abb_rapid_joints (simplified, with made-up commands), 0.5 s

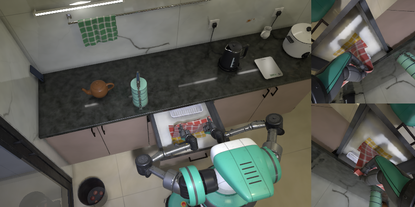R joints 87 44 -109 130 22 -80 -80, 473 -102 968, 100 1 -9, -9 0 -100, 0, tips 15 38 125, 21 50 125, 7 50 127, -10 43 56, -22 42 51. L joints 65 45 -88 130 14 -85 -93, 474 102 970, 100 0 -8, 8 -1 100, 0, tips 15 -41 124, 25 -48 125, 6 -48 124, -10 -43 56, -22 -42 51. Torso joints 299. Base. Camera -216 445 2518, 50 -12 -85, -25 -97 -1
T_ROB_R: MoveAbsJ [87.1,43.5,-108.9,129.8,21.6,-79.9,-79.7], v10, fine, tool0;
T_ROB_R: g_MoveTo 0.0;
T_ROB_R: Set_thumb [15.2,38.4,125.4];
T_ROB_R: Set_index [20.9,50.4,125.2];
T_ROB_R: Set_middle [6.9,50.3,126.9];
T_ROB_R: Set_ring [-10.1,42.7,55.6];
T_ROB_R: Set_little [-21.9,41.5,50.8];
T_ROB_L: MoveAbsJ [65.4,45.4,-88.4,129.6,13.9,-85.0,-92.7], v10, fine, tool0;
T_ROB_L: g_MoveTo 0.0;
T_ROB_L: Set_thumb [14.7,-41.0,124.4];
T_ROB_L: Set_index [25.4,-47.7,124.8];
T_ROB_L: Set_middle [6.4,-47.5,124.4];
T_ROB_L: Set_ring [-10.2,-42.9,55.7];
T_ROB_L: Set_little [-22.1,-41.9,50.8];
Set_torso [298.8];
Set_base [0.0,0.0,0.0];

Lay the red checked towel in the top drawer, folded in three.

T_ROB_R: MoveAbsJ [86.2,43.5,-109.5,130.5,21.3,-80.6,-79.2], v30, fine, tool0;
T_ROB_R: Set_thumb [18.2,71.5,109.7];
T_ROB_R: Set_index [19.6,36.6,118.8];
T_ROB_R: Set_middle [4.1,32.9,116.2];
T_ROB_R: Set_ring [-10.6,42.2,55.7];
T_ROB_R: Set_little [-21.3,41.1,51.5];
T_ROB_L: MoveAbsJ [64.4,45.8,-88.9,130.5,13.5,-85.3,-92.0], v30, fine, tool0;
T_ROB_L: Set_thumb [18.3,-70.1,110.5];
T_ROB_L: Set_index [19.3,-35.0,119.5];
T_ROB_L: Set_middle [4.4,-35.2,117.0];
T_ROB_L: Set_ring [-10.3,-43.1,55.3];
T_ROB_L: Set_little [-21.4,-41.5,51.3];
